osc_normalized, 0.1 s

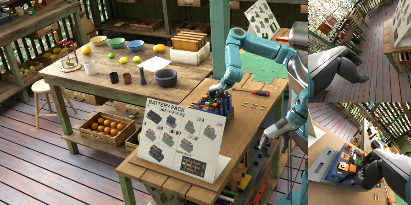R 489 -191 1030, 0 0 -100, 51 -86 0, 3, tips 13 33 106, 18 59 109, 7 44 63. L 449 431 1195, 0 0 -100, -100 -1 0, 43, tips 15 -18 125, 21 -76 126, 5 -76 126. Base. Camera 882 1382 2036, -4 -86 -51, -98 12 -12

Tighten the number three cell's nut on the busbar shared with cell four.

[0.000, 0.000, 0.014, 0.000, 0.000, 0.000, 0.85, 0.000, -0.006, 0.000, 0.000, 0.007, 0.000, 0.000, 0.000, 0.000, 0.000, 0.000, 0.000, 0.000, 0.000, 0.000, 0.11, 0.000, 0.000, 0.000, 0.000, 0.000, 0.000, 0.000, 0.000, 0.000, 0.000, 0.000, 0.000]
